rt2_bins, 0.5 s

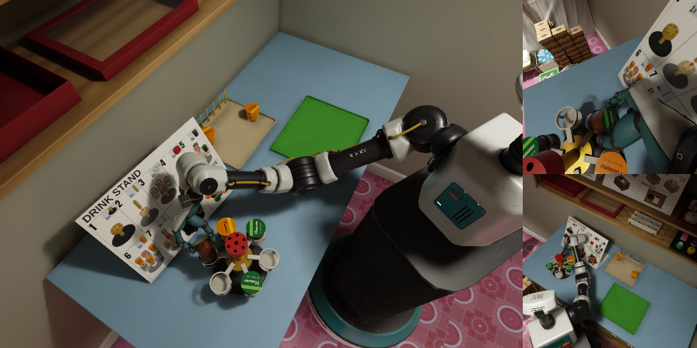R 628 -292 932, -20 63 -75, 89 -20 -40, 49, tips 15 11 124, 24 74 126, 6 76 125, -10 40 66, -21 39 60. Base. Camera 627 39 1745, -27 -46 -84, -87 50 0

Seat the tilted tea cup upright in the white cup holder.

0 128 128 128 128 128 128 173 129 141 126 127 124 127 128 122 127 128 128 125 129 128 126 128 128 128
